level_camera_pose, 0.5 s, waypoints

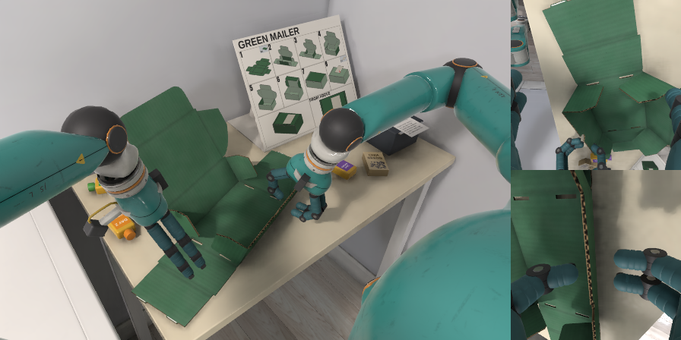R 75 559 562, -31 93 19, 79 36 -49, 29, tips 0 -24 130, 12 23 131, -12 23 131. L -135 478 405, 22 96 17, -63 0 78, 126, tips 0 76 145, 12 -75 146, -12 -75 146. Base. Camera 617, 1 64 77, 100 -2 0
R519640391469593519579536451029t500500500i500500500m500500500 L466620351522596517437500578126t500500500i500500500m500500500 B500500500

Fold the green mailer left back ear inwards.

R517645392469593519579536451030
